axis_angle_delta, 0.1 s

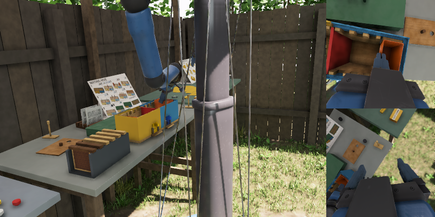R 449 -433 342, 50 -17 -85, -31 -95 0, 94. L 454 -117 143, 43 19 -88, 42 -91 1, 2. Base. Camera -883 745 505, 81 -53 -25, -56 -83 -6

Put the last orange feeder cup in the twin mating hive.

right position: 0.0 0.0 0.0
left position: -0.1 0.0 -1.9; rotation: -0.81 0.02 -0.58 0.2; gripper: 0.0
